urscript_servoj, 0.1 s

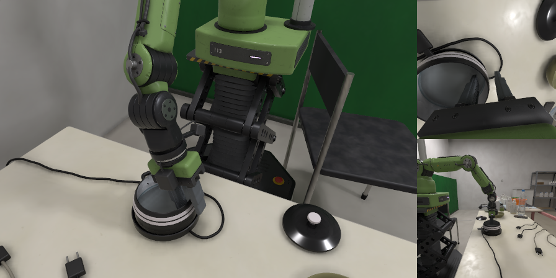R joints 8 79 15 76 -4 26 -3, 487 80 640, 0 31 -95, 0 95 31, 36. Torso joints 162. Camera 838 277 1116, -73 -33 -60, -42 91 2
servoj([0.1375, 1.3866, 0.2549, 1.3263, -0.0688, 0.4585, -0.0604])
rq_move(156)
set_torso([0.162])

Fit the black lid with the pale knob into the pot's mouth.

servoj([0.1386, 1.3868, 0.2555, 1.3268, -0.0699, 0.4581, -0.0609])
